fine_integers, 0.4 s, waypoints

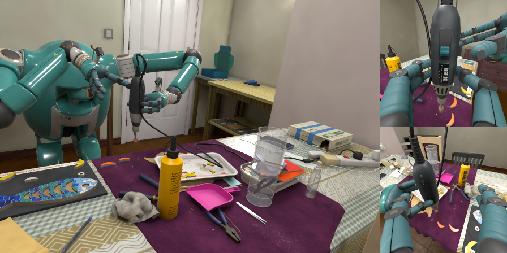R 517 41 258, 81 42 -41, 46 -89 0, 126, tips 0 -75 145, 12 74 147, -12 74 146. L 537 102 210, 49 -87 1, -87 -49 -1, 39, tips 0 28 145, 12 -28 146, -12 -28 146. Base. Camera 1338 -272 450, -76 57 -32, 57 82 11
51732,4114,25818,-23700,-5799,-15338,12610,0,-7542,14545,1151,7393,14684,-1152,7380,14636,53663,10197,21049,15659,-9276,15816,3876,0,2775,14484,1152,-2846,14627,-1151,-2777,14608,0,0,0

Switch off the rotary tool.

53635,5014,24738,-23725,-5781,-15313,12610,0,-7600,14524,1152,7391,14687,-1151,7355,14714,53637,10185,21154,15638,-9302,15786,2403,0,-345,13103,1152,-249,13735,-1151,-121,13651,-5,-6,0
